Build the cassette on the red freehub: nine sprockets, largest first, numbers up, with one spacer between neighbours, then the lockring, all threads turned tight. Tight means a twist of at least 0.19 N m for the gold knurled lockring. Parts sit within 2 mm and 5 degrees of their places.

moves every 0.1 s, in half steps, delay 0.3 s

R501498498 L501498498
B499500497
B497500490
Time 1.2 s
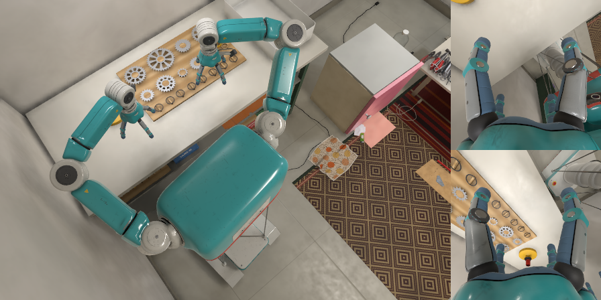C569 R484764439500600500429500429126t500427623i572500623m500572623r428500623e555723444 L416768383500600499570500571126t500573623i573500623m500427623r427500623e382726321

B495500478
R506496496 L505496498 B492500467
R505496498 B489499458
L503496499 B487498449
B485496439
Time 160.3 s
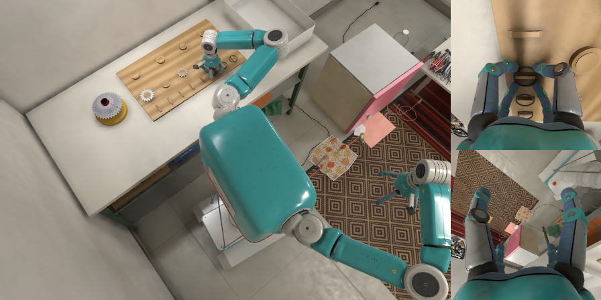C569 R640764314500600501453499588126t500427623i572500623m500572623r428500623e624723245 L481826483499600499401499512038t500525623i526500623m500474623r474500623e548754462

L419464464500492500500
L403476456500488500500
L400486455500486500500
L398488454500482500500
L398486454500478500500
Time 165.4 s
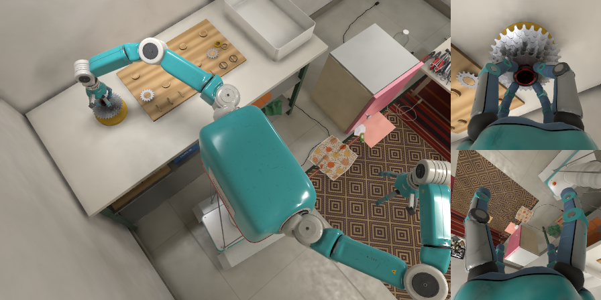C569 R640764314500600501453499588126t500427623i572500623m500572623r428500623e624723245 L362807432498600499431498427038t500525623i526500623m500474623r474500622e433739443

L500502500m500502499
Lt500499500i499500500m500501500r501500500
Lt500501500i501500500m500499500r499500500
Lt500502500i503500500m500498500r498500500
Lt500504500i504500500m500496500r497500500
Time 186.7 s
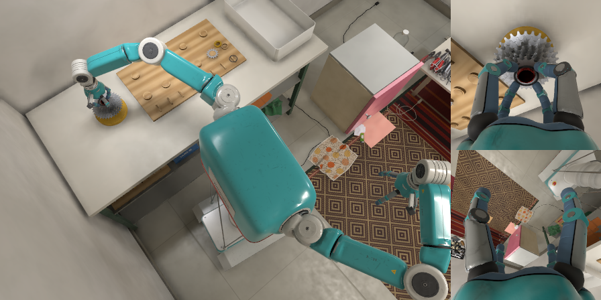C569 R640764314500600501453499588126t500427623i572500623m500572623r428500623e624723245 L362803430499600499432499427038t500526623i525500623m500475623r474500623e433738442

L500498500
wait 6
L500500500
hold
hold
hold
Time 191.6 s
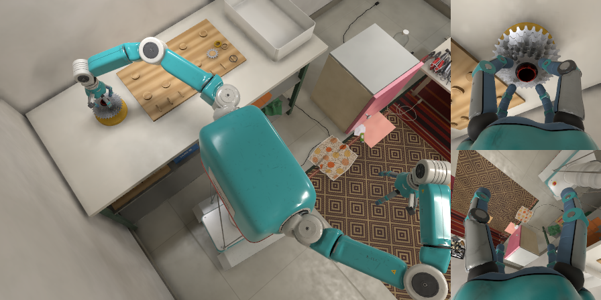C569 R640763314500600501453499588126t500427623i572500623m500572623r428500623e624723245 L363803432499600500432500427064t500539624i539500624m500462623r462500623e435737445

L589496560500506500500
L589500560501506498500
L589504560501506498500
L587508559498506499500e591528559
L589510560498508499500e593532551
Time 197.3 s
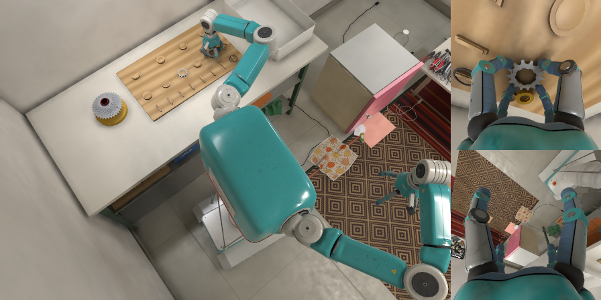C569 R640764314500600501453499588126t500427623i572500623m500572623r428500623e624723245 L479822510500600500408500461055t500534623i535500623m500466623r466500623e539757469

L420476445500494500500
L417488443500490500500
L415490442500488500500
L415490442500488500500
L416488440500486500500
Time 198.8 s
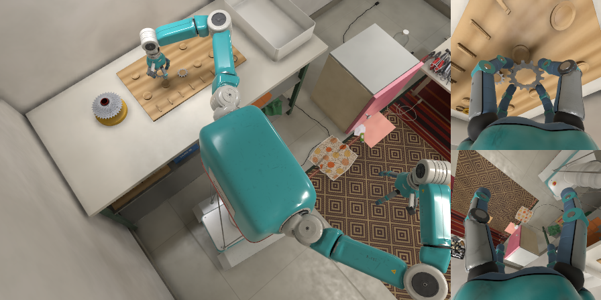C569 R640764314500600501453499588126t500427623i572500623m500572623r428500623e624723245 L415807466500600499428499431055t500534623i535500623m500466623r466500623e488747480

L417484443500482500500
L418486441499482502500
L418486441499484502500
L417488443502486501500
L417490443502486501500
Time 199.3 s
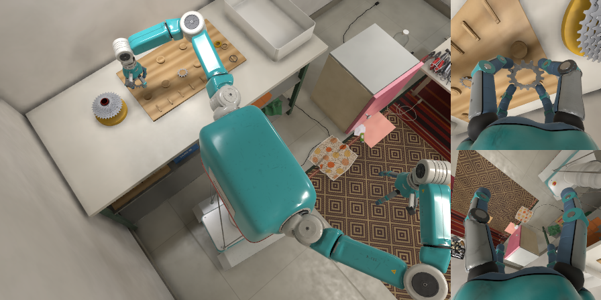C569 R640764314500600501453499588126t500427623i572500623m500572623r428500623e624723245 L392804450500600499441499419055t500534623i535500623m500466623r466500623e463740471

L417494443500486500500
L419498446499488502500e423484417
L432500453499490502500e437492424
L447500462e453508443
L469506478500498500500e470516465
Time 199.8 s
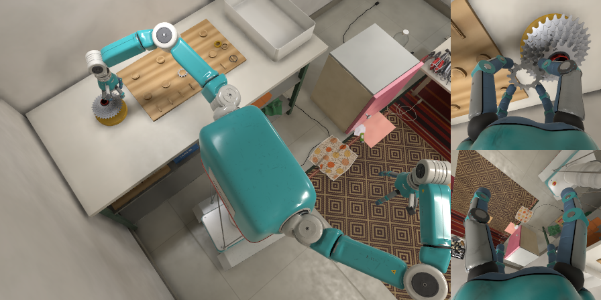C569 R640763314500600501453499588126t500427623i572500623m500572623r428500623e624723245 L371802436500600499450499413055t500534623i535500623m500466623r466500623e441735451

L483508489500498500500e483512480
L491504496e493508492
hold
L500500500
hold
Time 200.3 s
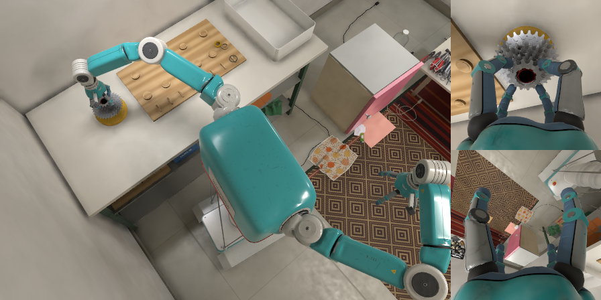C569 R640764314500600501453499588126t500427623i572500623m500572623r428500623e624723245 L363804430500600499453499412055t500534623i535500623m500466623r466500623e433737441

hold
hold
L500500500508500502500
L500500500513500504500
L499502497513500504500
L500504500512500504500
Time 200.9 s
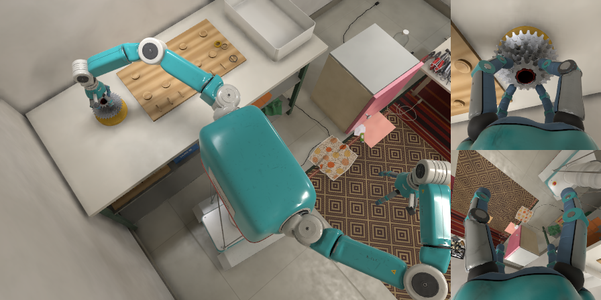C569 R640763314500600501453499588126t500427623i572500623m500572623r428500623e624723245 L363804430499600501453501412055t500534623i535500623m500466623r466500623e433737441

L499506502508500502500
L498506504
L497504505
L499500506
L499498506
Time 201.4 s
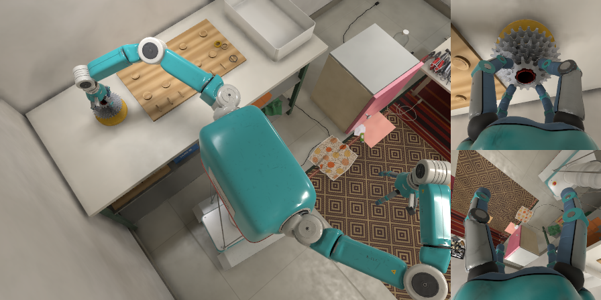C569 R640764314500600501453499588126t500427623i572500623m500572623r428500623e624723245 L362806430497599510453507412055t500534623i535500623m500466623r466500623e433736441

L497498505
L498500504495500497500
L499500502488500496500
L499500502488500496500
L499500502488500496500
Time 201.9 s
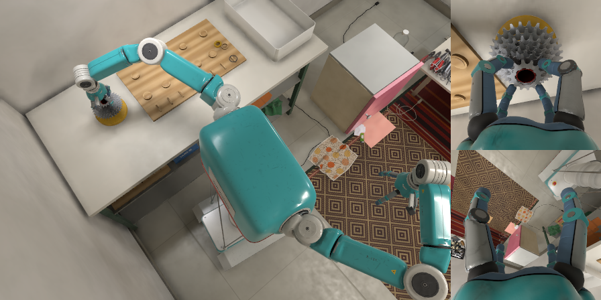C569 R640764314500600501453499588126t500427623i572500623m500572623r428500623e624723245 L362806432497600509453507412055t500534623i535500623m500466623r466500623e433737441

L500500500
L501500498
hold
hold
hold
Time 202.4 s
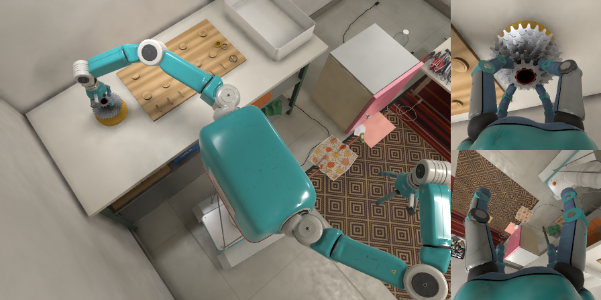C569 R640763314500600501453499588126t500427623i572500623m500572623r428500623e624723245 L362807432500600501453500412055t500534623i535500623m500466623r466500623e432739441

L499498497t500497500i496501500m501504499r503501500
Li497501500m500503499r502501500
Lt500499500i499500500m500501500r501500500
L501498498t500501500i501500500m500499500r499500500
Lt500503500i503500500m500498500r498500500
Lt500504500i504500500m500497500r497500500
Lt500504500m500497500r496500500
Li503500500m500496500
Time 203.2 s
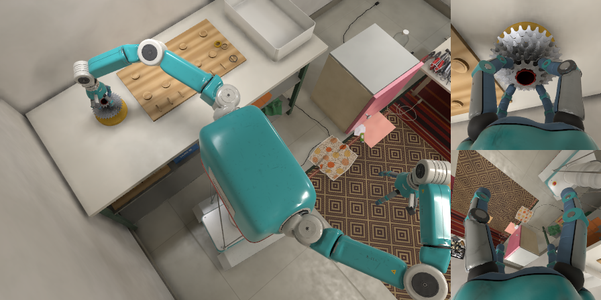C569 R640764314500600501453499588126t500427623i572500623m500572623r428500623e624723245 L362807431500600501453500412058t500535623i536500623m500464623r464500623e433738441

Lt500502500
Lm500498500
Lt500501500i501500500r499500500
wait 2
L498482499t500495500i495500500m500505500r505500500
L502468501
L523468512t500495500m500505500r505500500
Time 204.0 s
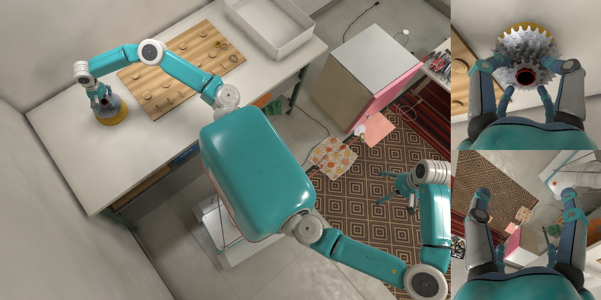C569 R640764314500600501453499588126t500427623i572500623m500572623r428500623e624723245 L362807431500600501453500412067t500540623i540500623m500460623r460500623e433738441

L547474523498502499500i496500499m500504499r504500499
L569482537498508499500t500491498i487500497m500513497r513500497
L586490543500512500500t500497499i496500499m500504499r504500499
L593496546500516500500t500501500i501500501m500499501r499500501
L593500546501518498500i505500502
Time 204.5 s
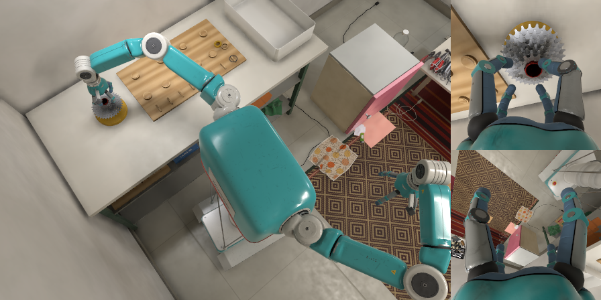C569 R640764314500600501453499588126t500427623i572500623m500572623r428500623e624723245 L369801435500600500452500412055t500534623i534500623m500466623r466500623e441735452

L592504544499520497500
L590506543498522499500
L591506546500522500500r499500500
L593508546501524498500
L591510546501526498500e595530534
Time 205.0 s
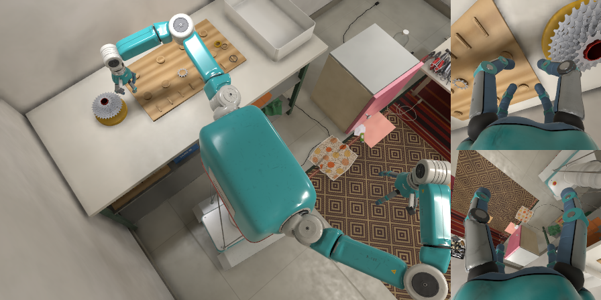C569 R640764314500600501453499588126t500427623i572500623m500572623r428500623e624723245 L394801447499600500438500422053t500533623i533500623m500467623r468500623e466741472

L591512546501526498500
L589512545498526499500
L589512545498528499500
L591512546500528500500
L591514546501528498500
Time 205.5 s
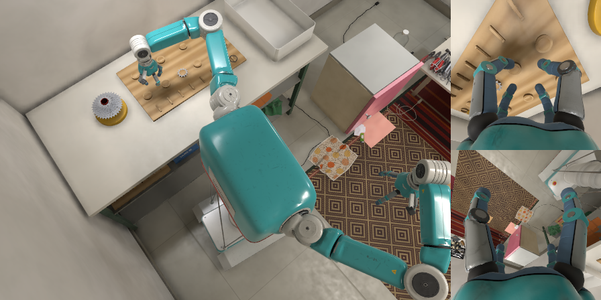C569 R640763314500600501453499588126t500427623i572500623m500572623r428500623e624723245 L420804460500600500421500439053t500533623i533500623m500467623r467500623e493748480

L589514545501528498500e594516486
L589512545500528500500
L591512546500528500500
L591512546500528500500
L589512545500526500500
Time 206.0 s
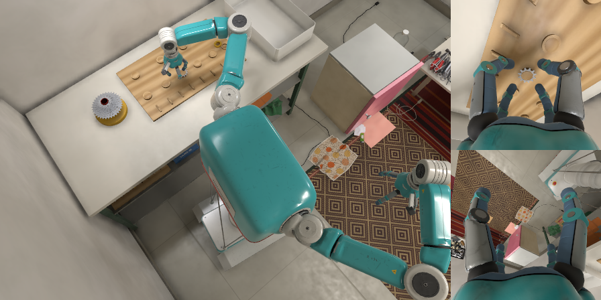C569 R640764314500600501453499588126t500427623i572500623m500572623r428500623e624723245 L445809473500600500408500462053t500533623i533500623m500467623r467500623e521752477

L589512545501526498500
L589510545501524498500
L589508546500524500500
L590506547500522500500
L591506546500520500500
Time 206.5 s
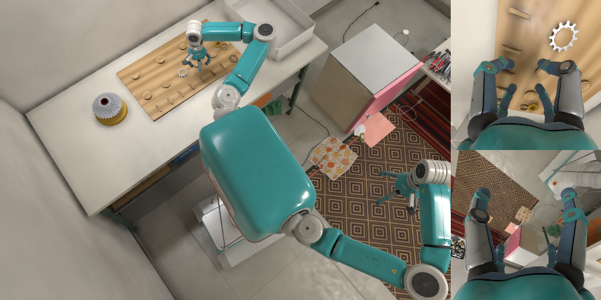C569 R640764314500600501453499588126t500427623i572500623m500572623r428500623e624723245 L471813485500600500401499487053t500533623i533500623m500467623r467500623e543754466

L591506546501518498500
L588506544501516498500
L570512535500512500500
L550518525500510500500
L527520513
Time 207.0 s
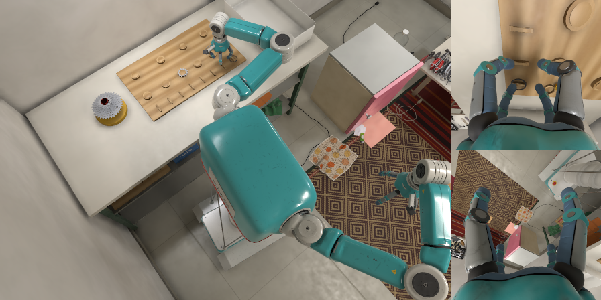C569 R640764314500600501453499588126t500427623i572500623m500572623r428500623e624723245 L496815498499600500400499506053t500533623i533500623m500467623r467500623e556755455

L509518504
L500510500
L498504499
hold
hold
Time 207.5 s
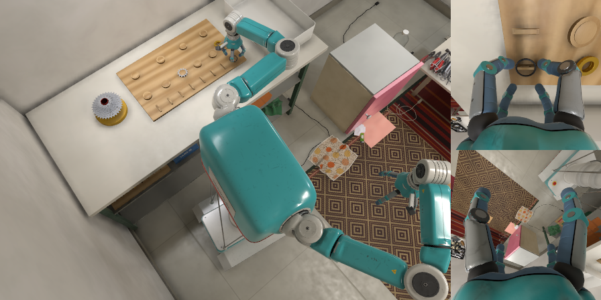C569 R640764314500600501453499588126t500427623i572500623m500572623r428500623e624723245 L506820503499600500401499512053t500533623i533500623m500467623r467500623e558758453

hold
hold
hold
L496496498
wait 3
L500508500
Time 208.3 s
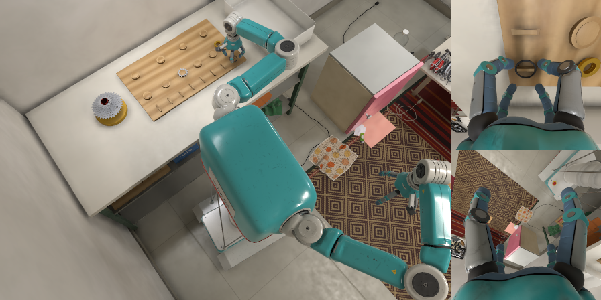C569 R640764314500600501453499588126t500427623i572500623m500572623r428500623e624723245 L506821503499600500401499512053t500533623i533500623m500467623r467500623e558758453

L500518500
L500522500
L500520500
L499514497
L498508499
L498504499
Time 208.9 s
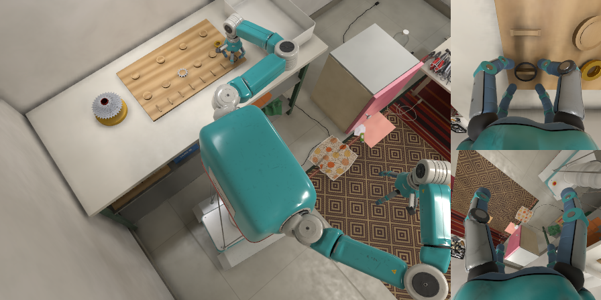C569 R640764314500600501453499588126t500427623i572500623m500572623r428500623e624723245 L506825503499600500401499512053t500533623i533500623m500467623r467500623e558761453

hold
hold
Lt500497500i496500500m500505500r505500500
Lt500490500i495500500
Lt500493501i495500500m500505500r505500500
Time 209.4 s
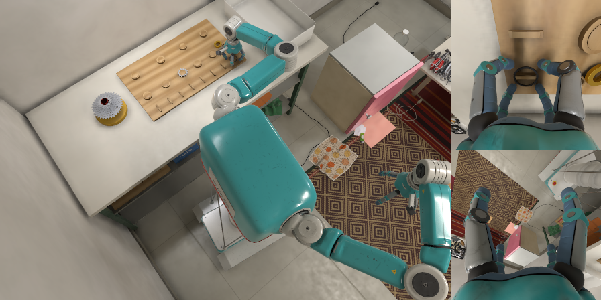C569 R640764314500600501453499588126t500427623i572500623m500572623r428500623e624723245 L506827503499600500401499512053t500533623i533500623m500467623r467500623e558762453

Lt500496500i495500500m500506500r505500500
Li498500500m500502500r502500500
Lt500497499i495500499m500505499r505500499
hold
hold
hold
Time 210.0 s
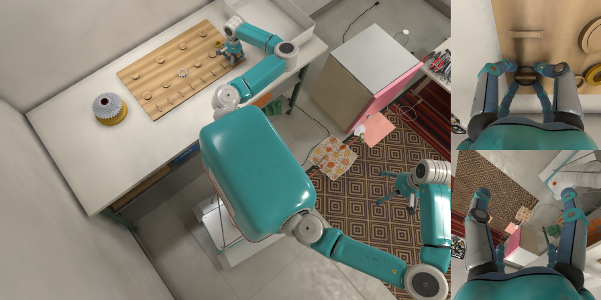C569 R640764314500600501453499588126t500427623i572500623m500572623r428500623e624723245 L506827503499600500401499512040t500526623i527500623m500473624r473500623e558762453

Lt500497499
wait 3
L500490500
L498480499
L493466496
L482456491
L453456477
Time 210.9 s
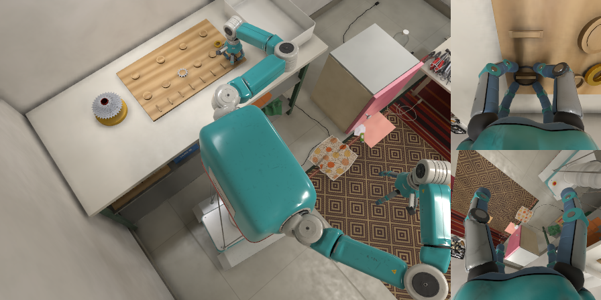C569 R640764314500600501453499588126t500427623i572500623m500572623r428500623e624723245 L506825503499600500401499512038t500525623i525500623m500474623r474500623e558761453

L425462463498498499500
L409476454498494499500
L406488451500490500500
L404492450499486502500
L403490452500484500500
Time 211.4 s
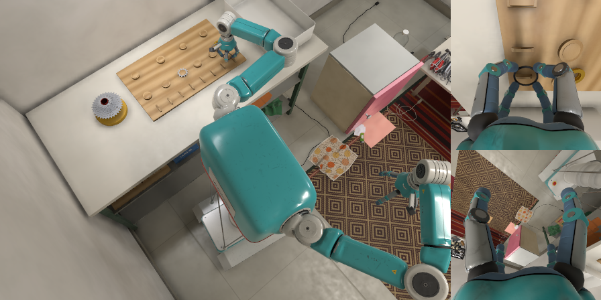C569 R640764314500600501453499588126t500427623i572500623m500572623r428500623e624723245 L494816497500600499401500511038t500525623i525500623m500474623r474500623e553755458

L402488451500482500500
L404488450500480500500
L404486450500480500500
L405486453500480500500
L405484453500478500500
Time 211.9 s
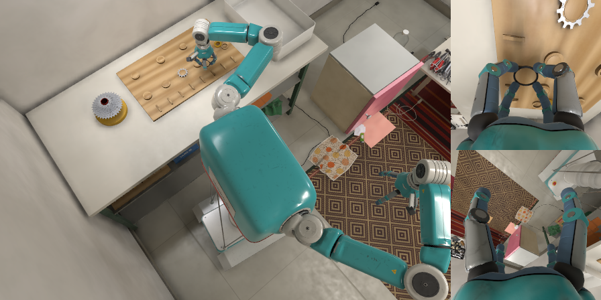C569 R640764314500600501453499588126t500427623i572500623m500572623r428500623e624723245 L465813482500600500400500494038t500525623i525500623m500474623r474500623e537754470

L406484451500478500500
L406484451501478503500
L405484453501476503500
L405484453500476500500
L406484451500476500500
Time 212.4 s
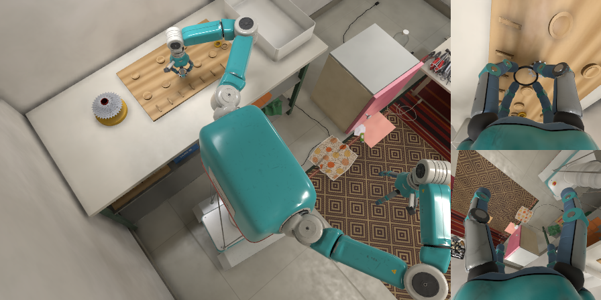C569 R640764314500600501453499588126t500427623i572500623m500572623r428500623e624723245 L442809470500600500403500476038t500525623i525500623m500474623r474500623e511752480

L406484451500476500500
L406486451500476500500
L405486453502478501500
L405486453502478501500
L406486451500478500500
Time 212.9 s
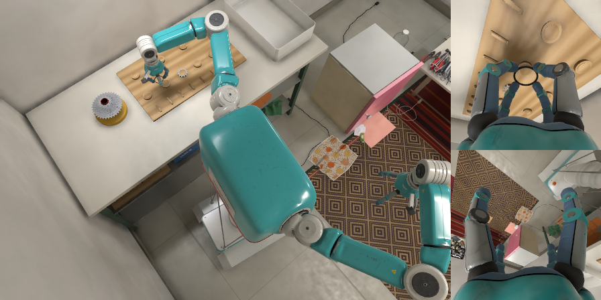C569 R640764314500600501453499588126t500427623i572500623m500572623r428500623e624723245 L416805457500600500411500454038t500525623i525500623m500474623r474500623e481746478

L406488451500480500500
L403488452501482503500
L403490452501482503500
L406494451500484500500
L410498453500486500500
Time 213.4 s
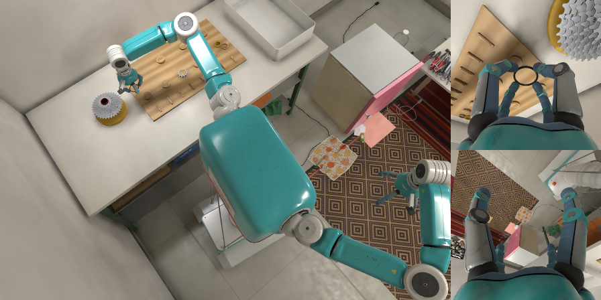C569 R640764314500600501453499588126t500427623i572500623m500572623r428500623e624723245 L389802443500600501422501437038t500525623i525500623m500474623r474500623e455737465

L423500462502490501500
L443502471501494503500
L464504482499496502500
L480506490
L491504496
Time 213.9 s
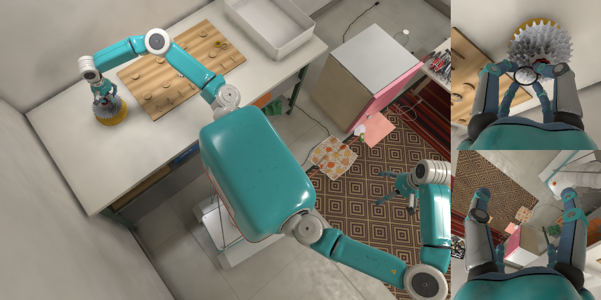C569 R640763314500600501453499588126t500427623i572500623m500572623r428500623e624723245 L366802431500600502431501428038t500525623i525500623m500474623r474500623e435736444

L496502500
hold
hold
hold
hold
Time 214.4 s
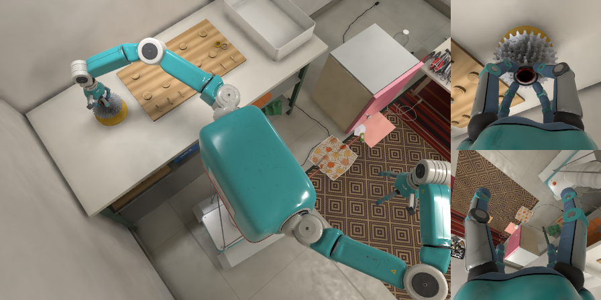C569 R640764314500600501453499588126t500427623i572500623m500572623r428500623e624723245 L362803430499600501432500427038t500525623i525500623m500474623r474500623e433737441

hold
L502500501
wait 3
L501502503503500499500
L503506508t500498500i498499499m500505498r504499499
L503506508i498499499r504499499
L501504507
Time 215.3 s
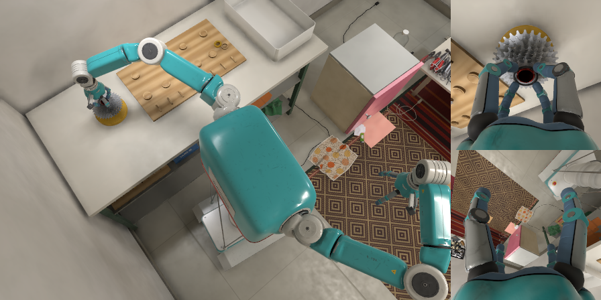C569 R640764314500600501453499588126t500427623i572500623m500572623r428500623e624723245 L362803430499600501432501427038t500525623i525500623m500474623r474500623e433737441

L498504504i498499499m500503499r503499499
L499502502
L500500500
L500500500
hold
